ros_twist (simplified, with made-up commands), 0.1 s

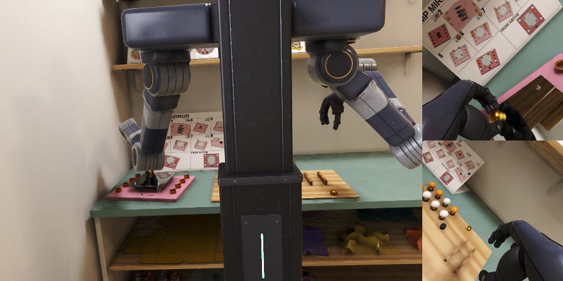R 416 -310 254, 14 4 -99, 96 26 14, 50, tips 15 14 124, 24 79 126, 6 79 125, -10 41 66, -22 39 60. L 591 416 57, 1 2 -100, -98 18 -1, 17, tips 16 -31 124, 24 -63 125, 6 -63 124, -10 -42 56, -22 -42 51. Base. Camera -778 53 460, 98 6 -20, 5 -100 -6

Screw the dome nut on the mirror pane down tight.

right_twist: {linear: {x: 0.000, y: 0.000, z: 0.000}, angular: {x: 0.00, y: 0.00, z: 0.00}}
right_gripper: {position: 0.050}
right_thumb: {thumb_x: 0.000, thumb_y: 0.000, thumb_z: 0.000}
right_index: {index_x: 0.000, index_y: 0.000, index_z: 0.000}
right_middle: {middle_x: 0.000, middle_y: 0.000, middle_z: 0.000}
right_ring: {ring_x: 0.000, ring_y: 0.000, ring_z: 0.000}
right_little: {little_x: 0.000, little_y: 0.000, little_z: 0.000}
left_twist: {linear: {x: -0.003, y: 0.002, z: 0.004}, angular: {x: 0.03, y: 0.00, z: -0.72}}
left_gripper: {position: 0.019}
left_thumb: {thumb_x: 0.003, thumb_y: 0.019, thumb_z: 0.001}
left_index: {index_x: -0.001, index_y: -0.018, index_z: 0.001}
left_middle: {middle_x: 0.000, middle_y: -0.020, middle_z: 0.001}
left_ring: {ring_x: 0.000, ring_y: 0.000, ring_z: 0.000}
left_little: {little_x: 0.000, little_y: 0.000, little_z: 0.000}
cmd_vel: {linear: {x: 0.000, y: 0.000}, angular: {z: 0.00}}
